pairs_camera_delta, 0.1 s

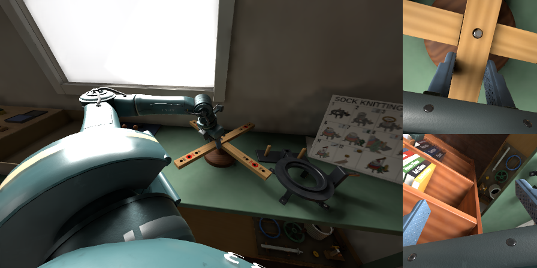R 449 97 -9, 0 81 59, -61 -47 64, 110. L 61 41 590, 27 64 72, 62 46 -64, 36. Base. Head 52 36. Camera 478, 0 -81 -59

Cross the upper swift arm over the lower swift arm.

R: position x=+0 y=+0 z=+0 | L: position x=+1 y=+1 z=+0 rotation rx=+0.1 ry=+0.1 rz=+0.0 grip=-35 | base forward=+0 left=+0 turn_left=+0.0
